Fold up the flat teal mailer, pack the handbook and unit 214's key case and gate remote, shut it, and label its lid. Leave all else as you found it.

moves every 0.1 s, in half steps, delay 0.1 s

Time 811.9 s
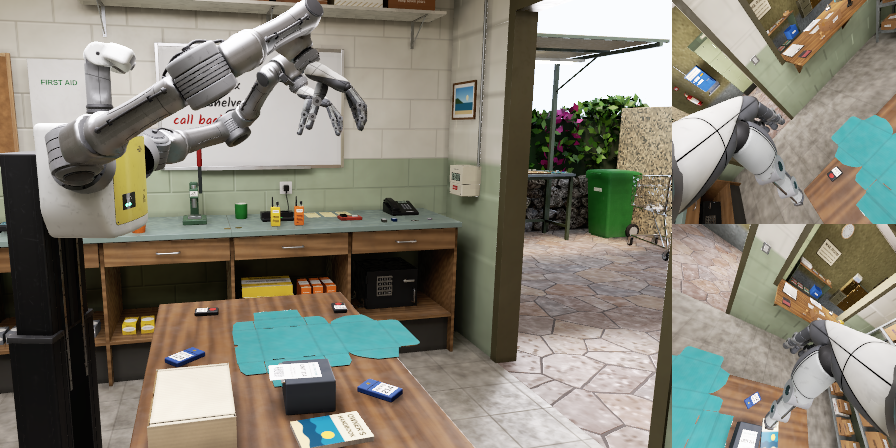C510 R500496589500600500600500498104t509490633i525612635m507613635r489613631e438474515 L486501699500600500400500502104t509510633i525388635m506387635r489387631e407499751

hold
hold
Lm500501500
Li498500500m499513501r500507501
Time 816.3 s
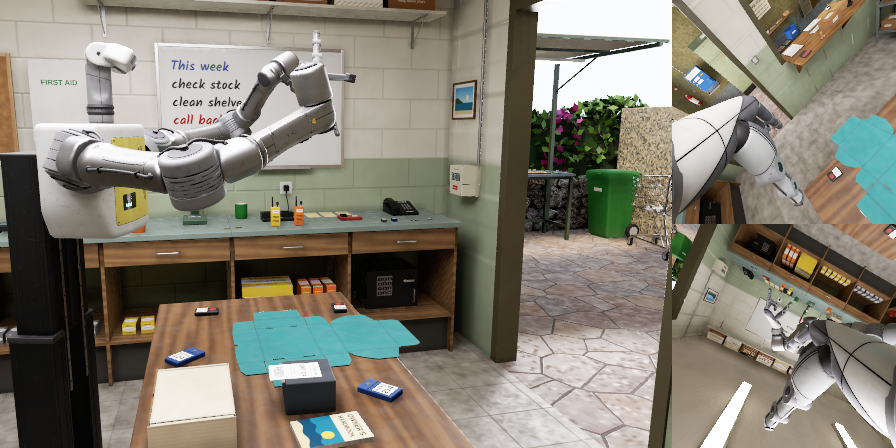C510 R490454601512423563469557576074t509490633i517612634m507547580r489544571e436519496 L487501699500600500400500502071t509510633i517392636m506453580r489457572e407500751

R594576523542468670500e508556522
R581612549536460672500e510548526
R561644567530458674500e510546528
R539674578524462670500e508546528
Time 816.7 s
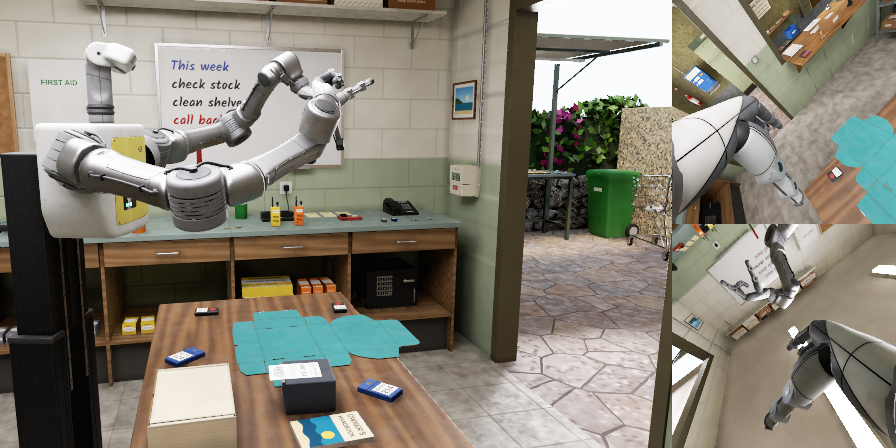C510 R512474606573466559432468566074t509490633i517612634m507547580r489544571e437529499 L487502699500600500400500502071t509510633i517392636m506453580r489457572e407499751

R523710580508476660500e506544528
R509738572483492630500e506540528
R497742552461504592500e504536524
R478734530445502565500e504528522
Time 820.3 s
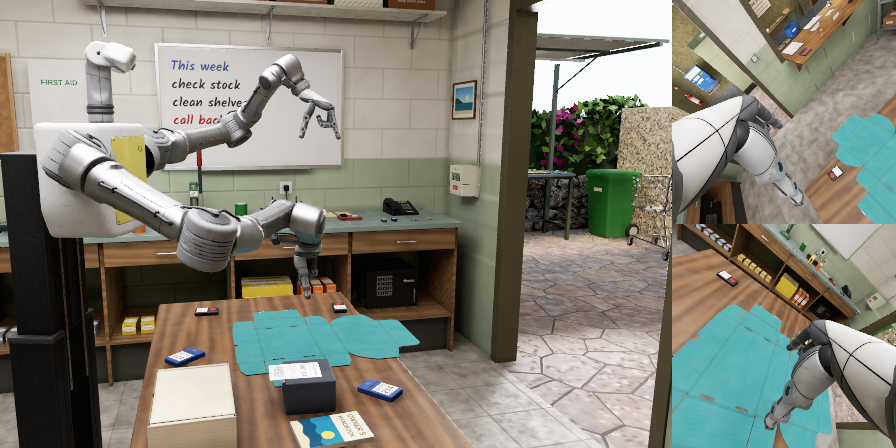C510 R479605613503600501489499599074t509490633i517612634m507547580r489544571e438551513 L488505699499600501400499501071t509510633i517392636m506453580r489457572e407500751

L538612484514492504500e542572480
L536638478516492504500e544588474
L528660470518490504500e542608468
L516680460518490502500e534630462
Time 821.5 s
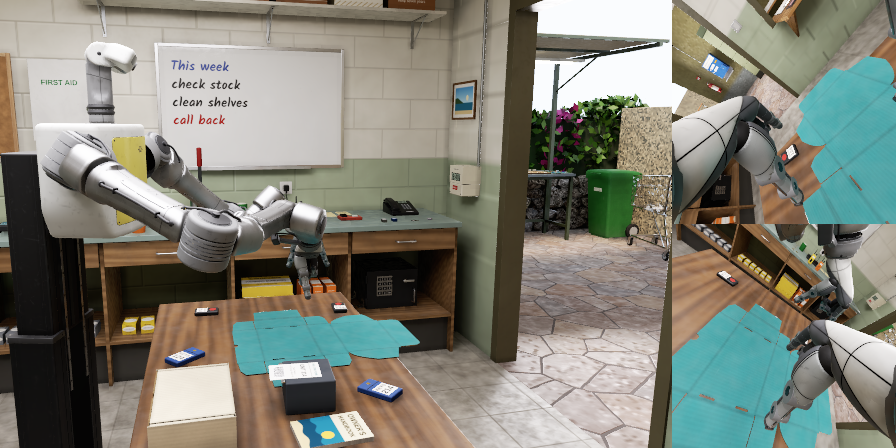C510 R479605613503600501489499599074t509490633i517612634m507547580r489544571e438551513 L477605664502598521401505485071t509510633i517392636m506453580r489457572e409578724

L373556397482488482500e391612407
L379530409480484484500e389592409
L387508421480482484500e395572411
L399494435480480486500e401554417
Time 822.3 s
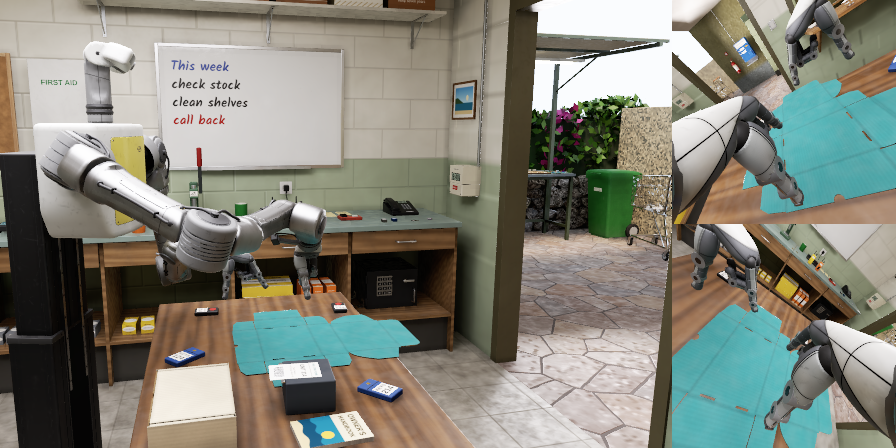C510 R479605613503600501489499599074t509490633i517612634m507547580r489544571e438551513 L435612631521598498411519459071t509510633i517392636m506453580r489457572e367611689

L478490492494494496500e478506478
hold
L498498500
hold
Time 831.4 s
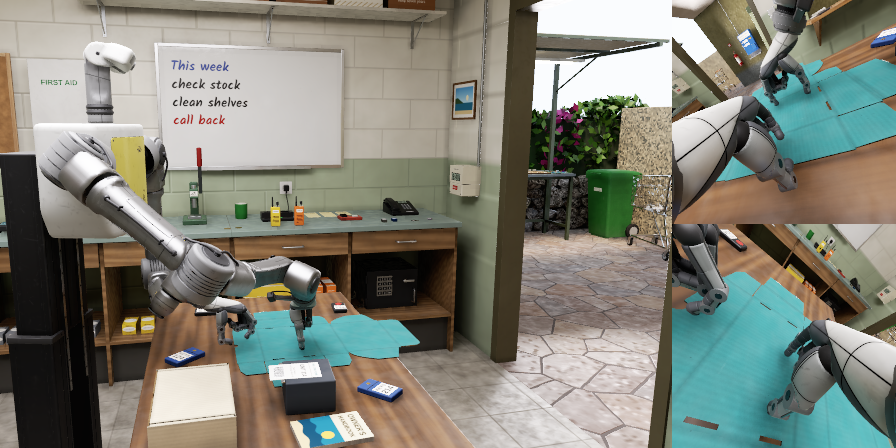C510 R475646624504600501490499599053t511504633i516599636m507547580r489544571e431572528 L434645617524597496413519454020t515475622i518426623m507453579r489457570e356613683

R498504500 Lr500500501
R498514500
R496520500
R496516500
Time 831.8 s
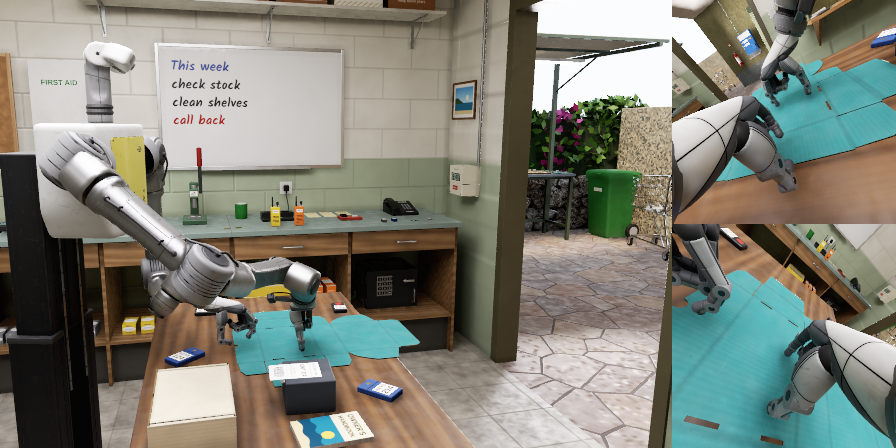C510 R475647624504600501490499599053t511504633i516599636m507547580r489544571e431573529 L434645617524597496413519454024t515477622i517421623m507453581r489457572e356613683

R496518498t500500501
Ri500501500
R498518498
R498518498
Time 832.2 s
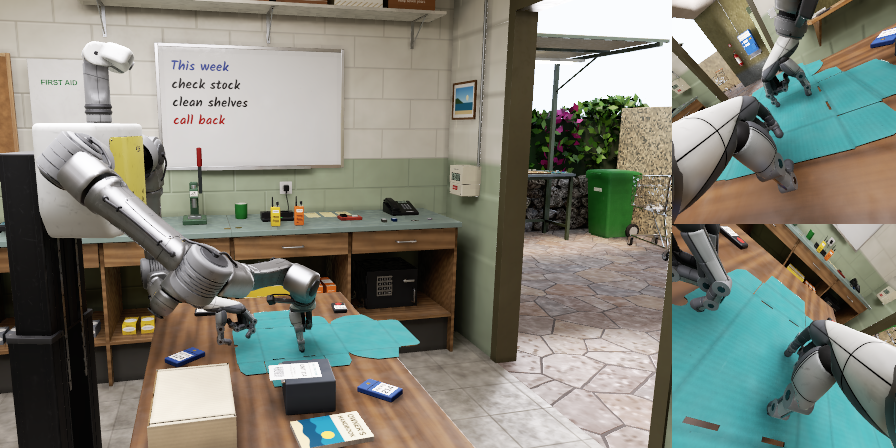C510 R475647624504600501490499599053t511503634i516597636m507547580r489544571e431573529 L433645617524597496413519454024t515477622i517421623m507453581r489457572e356613683

Rt500501500
R498520498i500503499 L500504502
R498524498 L500514502
R498528498 L502522502500502502500
R498530496 L502526500
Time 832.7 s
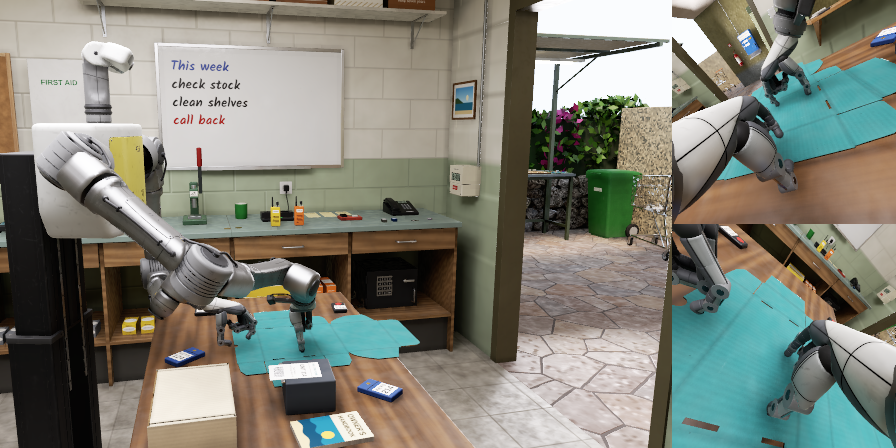C510 R475647624504600501490499599054t511502634i516597635m507547580r489544571e431573530 L433646617524597496413519454024t515477622i517421623m507453581r489457572e356613683

R498532496i500504501 L506520502
R498534496t500503501 L510508502
Ri500505501 L514502504
R498536496 L514502504
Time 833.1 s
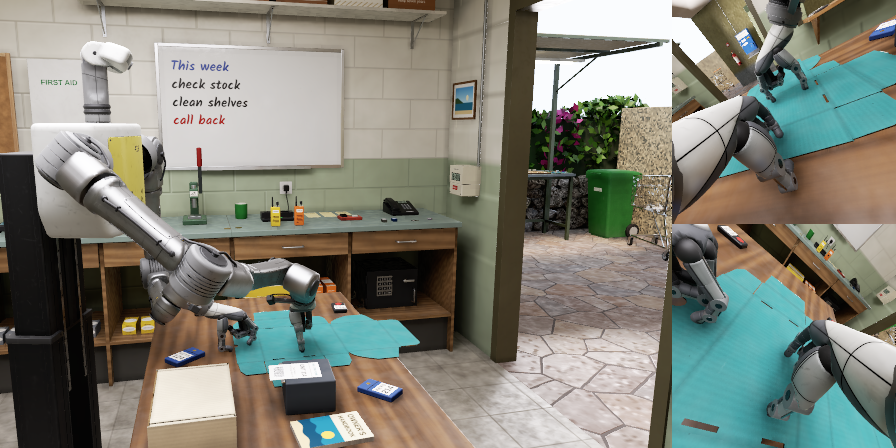C510 R475647624504600502490499599054t511502634i516597636m507547580r489544571e431573530 L434650617523597496413519455024t515477622i517421623m507453581r489457572e356613683

L512500504
Rt500505501i500499500m500500499 L508500504
Rt501513500i501491500m500500497r500500498
Rt501521500i501482500m500500496r500500497
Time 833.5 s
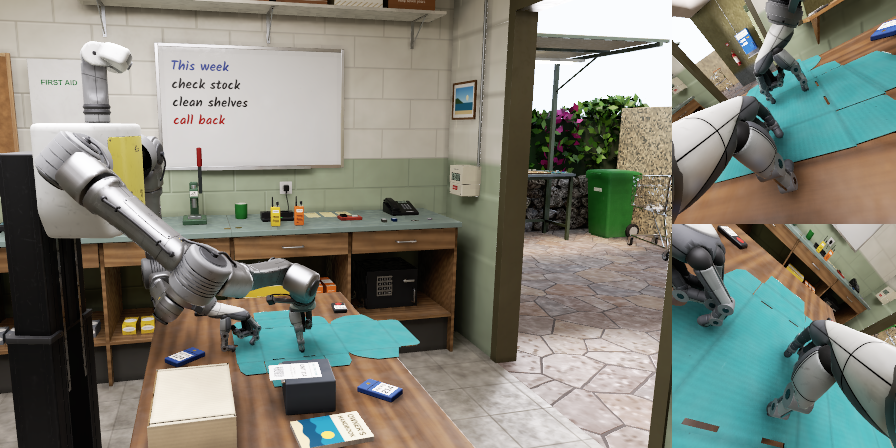C510 R475647624505600502490499599054t511502634i516596636m507547580r489544571e431573530 L436650617523597495413519455024t515478622i517421623m507453581r489457572e357613683

Rt501525499i501478499 Lt500499501
Rt501520500i501485500m500500497r500500497 L508502502
Rt501515500i501490500m500500497r500500497 L516502504
Rt501511500i501493500m500500497r500500497 L518502506
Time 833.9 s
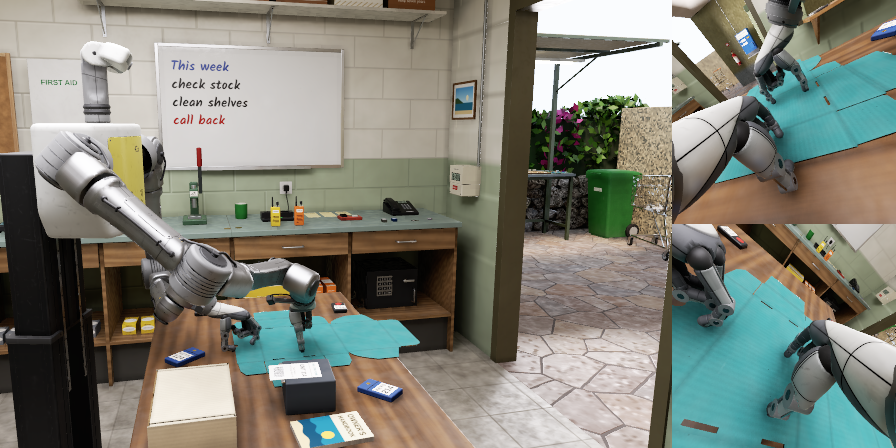C510 R475647624505600502490499599053t511502634i516596636m507547576r489544568e431573530 L436650617523597495413519455025t515478622i517421623m507453581r489457572e358613683

Rt500509500i500496500m500500497r500501497 L516504504
Rt500507501i500497501m500500497r500501497 L512502504t501493500
Rt500506501i500498501r500501499 L510498502500500498500t502491500
Rt500505501i500499501m500500501r500500501 L512492502t502489499
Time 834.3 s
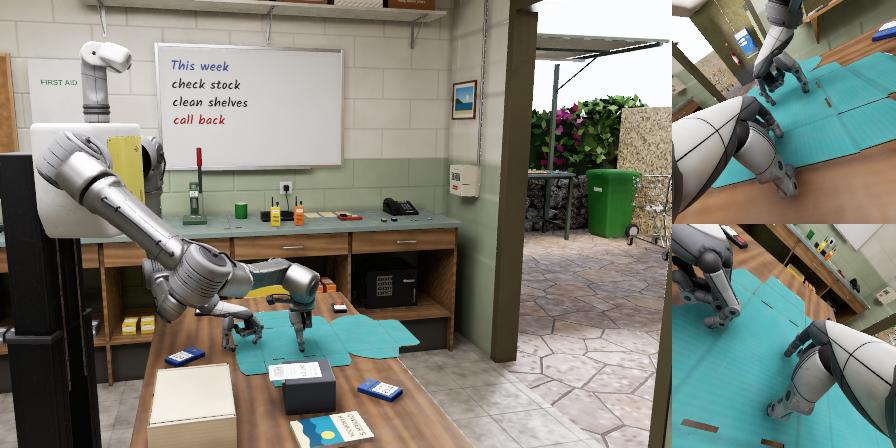C510 R475647624505600502490499599054t511502633i516596635m507547572r489545564e431573530 L437649618523597495412518455031t514484623i517421623m507453581r489457572e359613683

Rt500504500m500500503r500500503 L512486504t502488498
Ri500501500m500500504 L514478504t503486498
Rm500500503r500499503 L516474504t503484497
Rt500503501m500500503 L520470506t503482497
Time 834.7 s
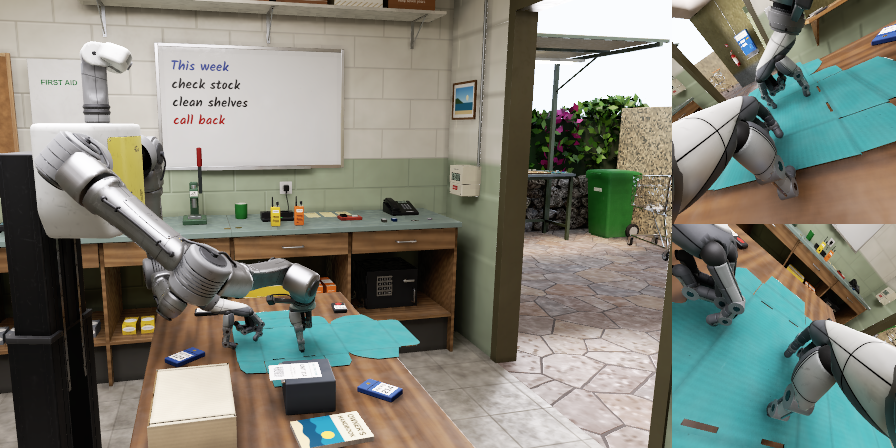C510 R475647624505600502489498599054t511502633i516596636m507547574r489545566e431573530 L438647618523597495412519456032t514486624i517421623m507453581r489457572e359613683

Rr500499502 L522468506t504480496
Rm500500502 L524466506t504478495
Rr500500502 L518470504t500501500
L512478504t498509502
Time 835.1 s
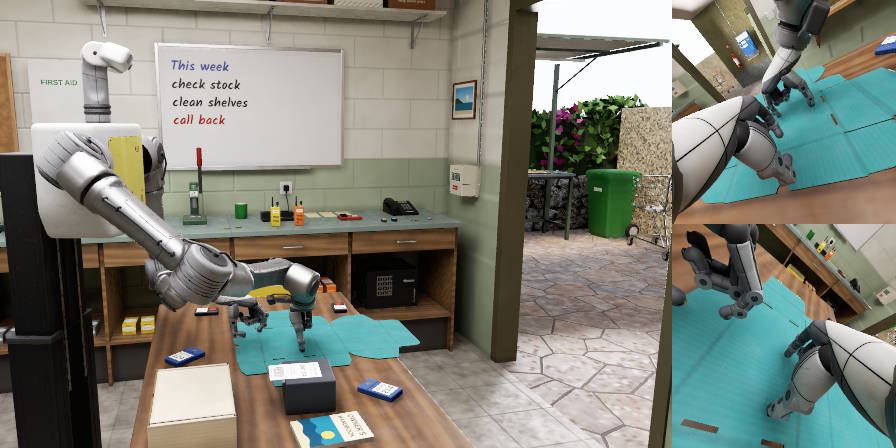C510 R475647624504600502490499599054t511501634i516596635m507547577r489543568e431573530 L442640619523597495413519455014t517467620i517421623m507453581r489457572e361613682

Rt500503500m500500501 L506490502t498510502
Ri500501500
hold
Lt500501500
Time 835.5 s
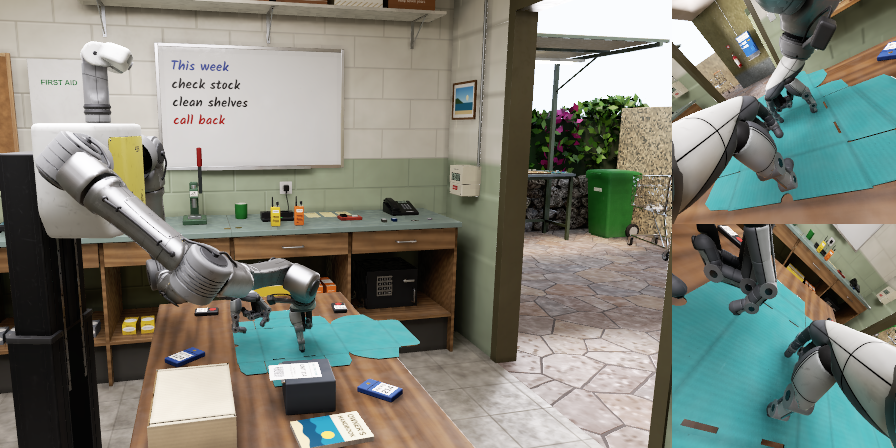C510 R475647624505600502490499599054t511502633i516596635m507547578r489544570e431573530 L443637619524597495413519455023t515476622i517421623m507453581r489457572e362613682

L486504498
L460508490
L452524489
L468546492
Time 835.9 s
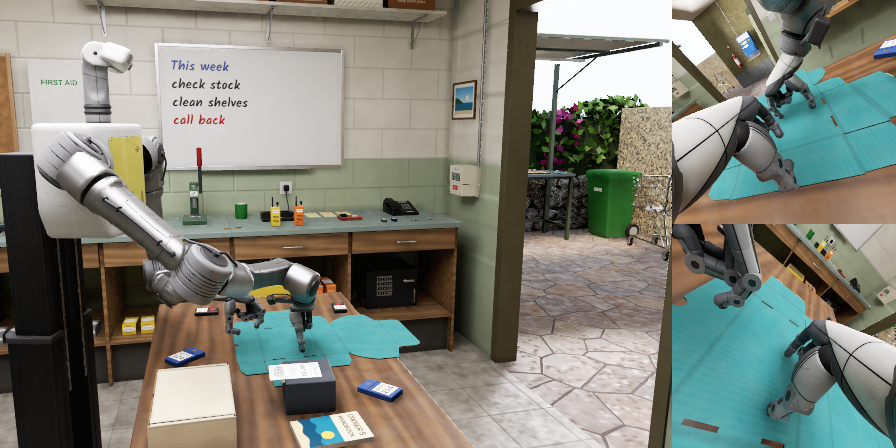C510 R475647624505600501490499599054t511502633i516597635m507547578r489544570e431573530 L438638617524597495413519455024t515477622i517421623m507453581r489457572e359613681

L486552498e488500510
L496540500e498498508
L502528502e500498506
L502524502e500500504
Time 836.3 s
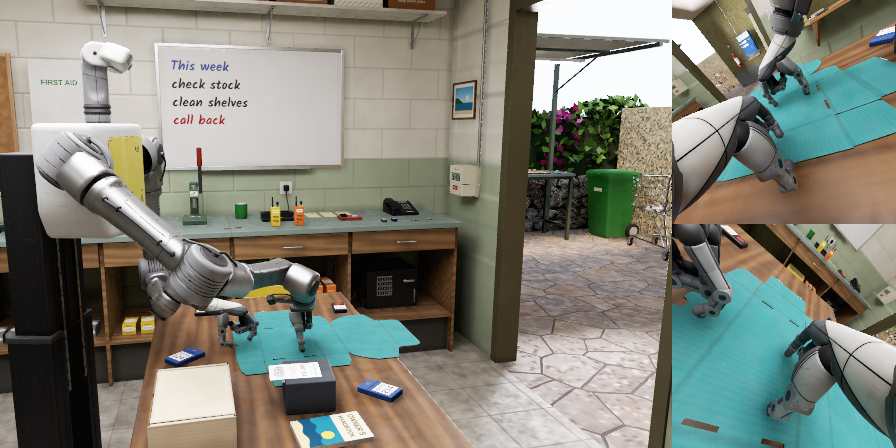C510 R475647624505600501490499599054t511502633i516597635m507547578r489544570e431573530 L434647617524597495413519455024t515477622i517421623m507453581r489457572e355613682

R496538494 L504520502
L510510504
L514502504
L516502504t500500501
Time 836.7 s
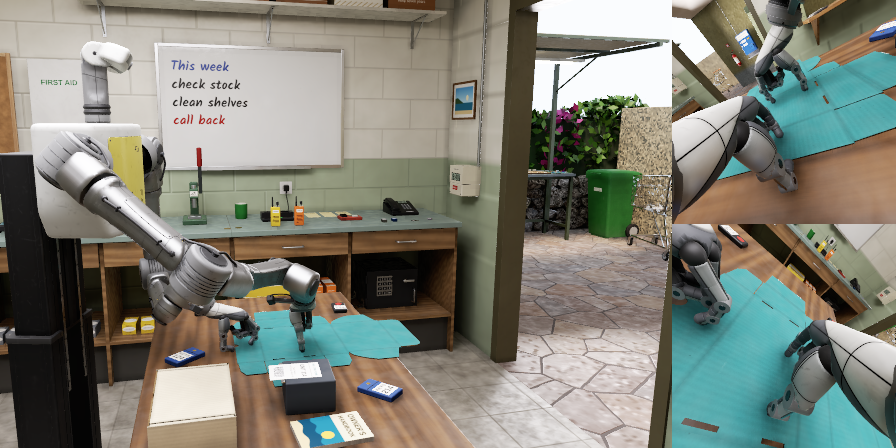C510 R475647624505600501489499599054t511502633i516597635m507547578r489544570e431573530 L435650617524597495413519455024t515477622i517421623m507453581r489457572e356613683

L512502504
L508502504
hold
hold
L510504504t501497500
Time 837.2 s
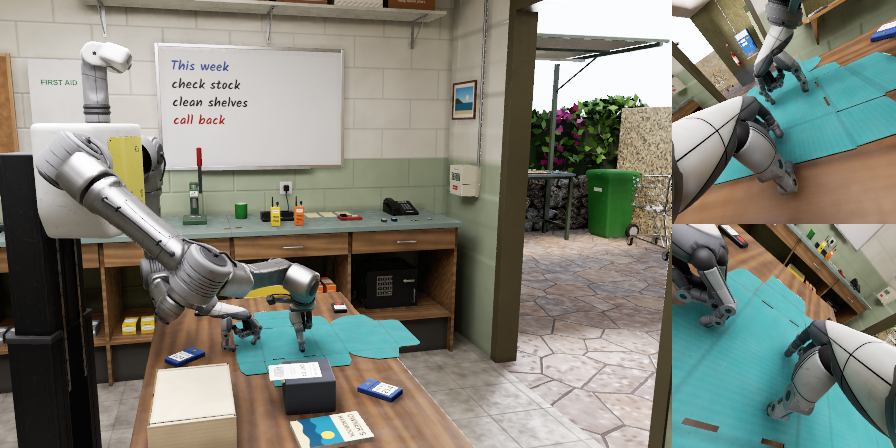C510 R475647624505600501489499599054t511502633i515597635m507547578r489544570e431573530 L437650617523597495413519455026t515479622i517421623m507453581r489457572e357613683

L518504506
L518504506t501495501
Lt501492501
Lt502489500
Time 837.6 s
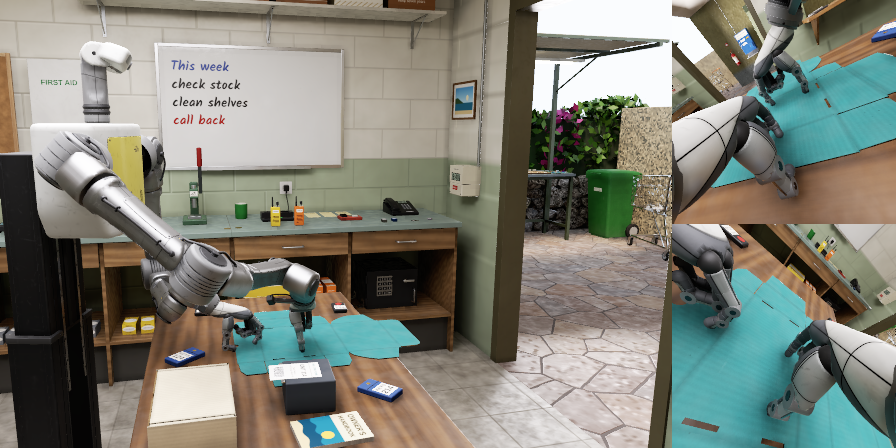C510 R475647624505600501489499599054t511502633i515597635m507547578r489544570e431573530 L438650618523597495412518455031t514484622i517421623m507453581r489457572e358613683

L512508504t502488500
L514504504t502486500
L516500504t503485500
L516494504t503483499
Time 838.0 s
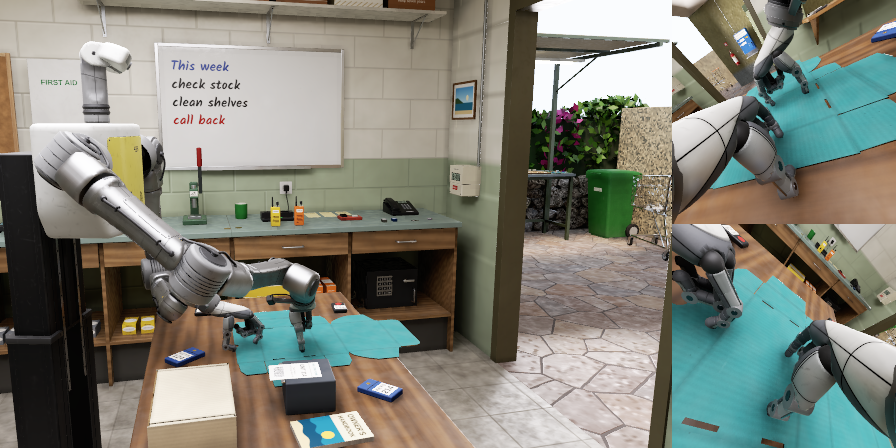C510 R475647624505600501489499599054t511502633i515597635m507547578r489544570e431573530 L438649618523597495412518456032t514485623i517421623m507453581r489457572e358613683

L516488504t503481498
L518480504t504479496
L520472506t504477495
L522468506t505476494
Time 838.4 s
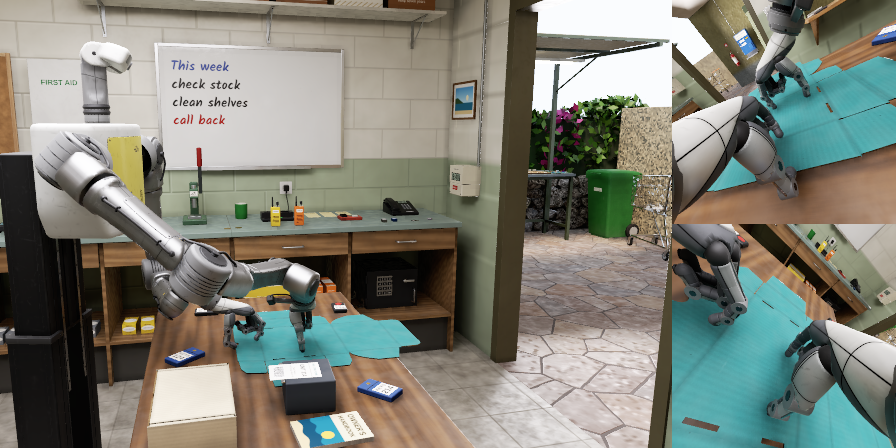C510 R475648624505600501489499599054t511502633i515597635m507547578r489544570e431573530 L439646618523597495412518456033t513486625i517421623m507453581r489457572e358613682

L524468506t505474494
L526468506t505473493
L528470508t505472492
R496540496 L526478506t505472492
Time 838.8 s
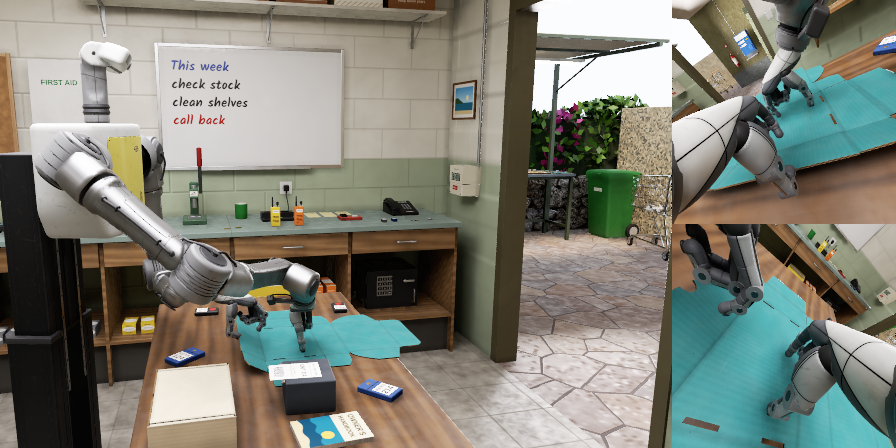C510 R475648624506600501489499599054t511502633i515597635m507547578r489544570e431573530 L441639618523597495412518456030t514483623i517421623m507453581r489457572e360613681

hold
hold
Lt502492498
L510510506t500498501
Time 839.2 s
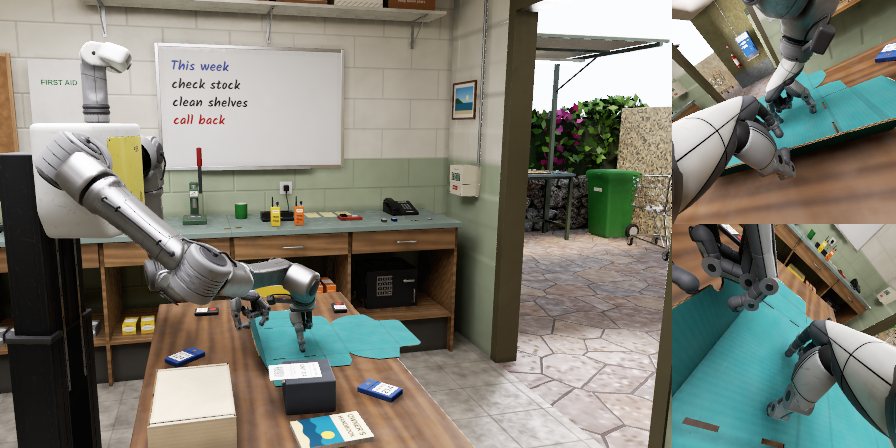C510 R475648624505600501489499599054t511502633i515597635m507547578r489544570e431573531 L443636618524597495412519456007t518461616i517421623m507453581r489457572e361613680

Lt499504503
L504502502t499507504
L494508498506506500500t498509505
L484516494514516498500t498509504
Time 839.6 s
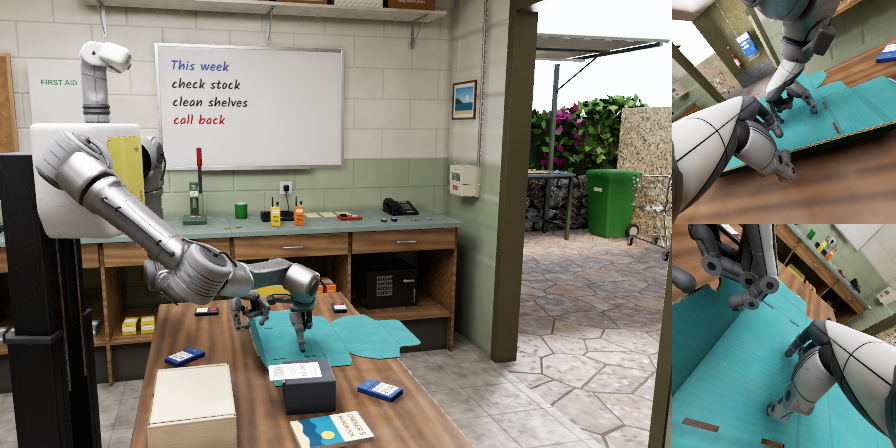C510 R475648624505600501489499599054t511502633i515597635m507547578r489544570e431573531 L442636618524597495412519456013t517466618i517421623m507453581r489457572e361613680

L472516492520522496500t498509503
L466514488520526496500t499508502
R496538494 L468528490516520498500
L472552492510512500500e492498516
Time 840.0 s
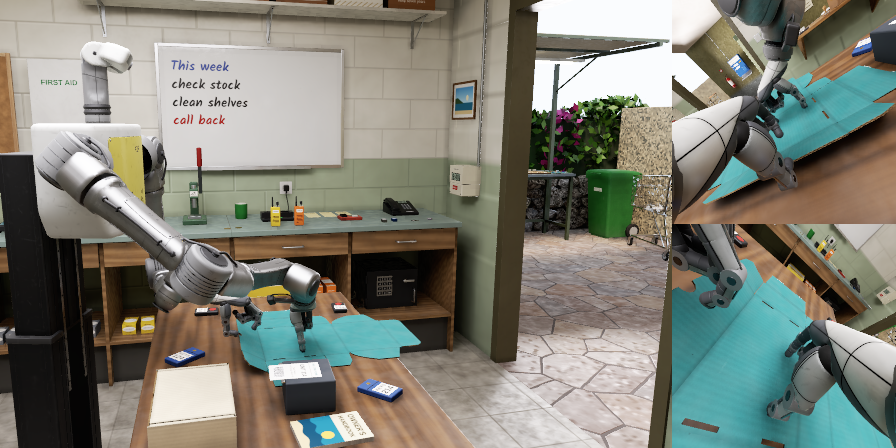C510 R475648624505600501490499599054t511502633i515597635m507547578r489544570e431573530 L436639617526596505407527473023t515476622i517421623m507453581r489457572e361613684

L482556494t500501500e494498510
L498542500
L516524504
L530510508
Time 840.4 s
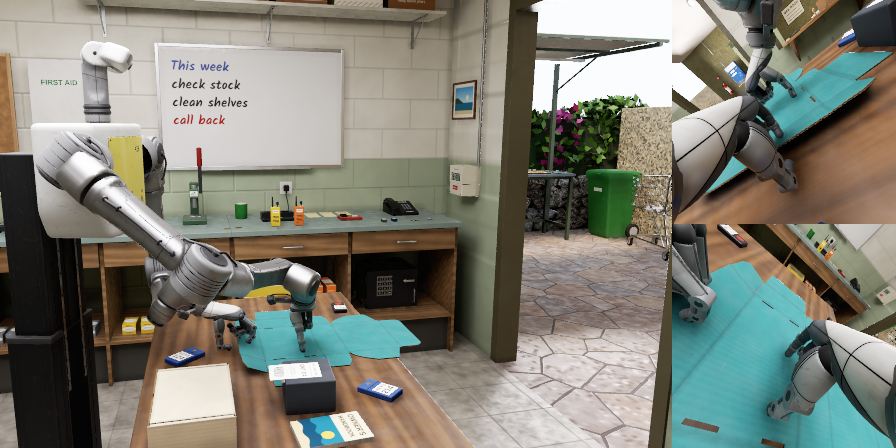C510 R475648624505600501490499599054t511502633i515597635m507547578r489544570e431573530 L434649616527596507407528477024t515477622i517421623m507453581r489457572e359613686

L534498510
L532490510
L526476524
L518464544e510492538
